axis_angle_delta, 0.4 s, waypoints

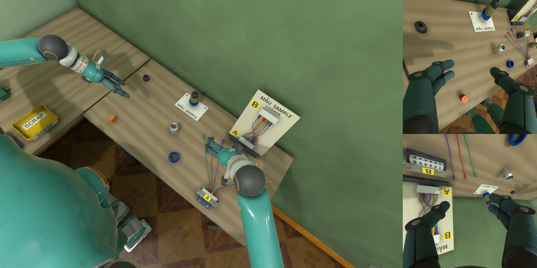R 516 -197 165, 44 47 -76, -54 82 19, 72, tips 0 -47 146, 12 43 147, -12 43 147. L 445 237 130, 41 -51 -76, -30 -86 41, 67, tips 0 47 146, 12 -37 147, -12 -37 147. Camera 235 -237 794, 38 18 -91, 65 -75 12

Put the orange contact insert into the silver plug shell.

right position: 0.0 0.0 0.0; rotation: 0.87 -0.14 0.47 0.1; gripper: 6.7; thumb: 0.0 0.3 -0.1; index: 0.0 -0.2 0.0; middle: 0.0 -0.2 0.0
left position: -4.5 -0.6 -3.2; rotation: 0.61 0.72 0.32 22.3; gripper: 4.3; thumb: 0.0 -1.6 0.0; index: 0.0 0.9 0.0; middle: 0.0 0.9 0.0
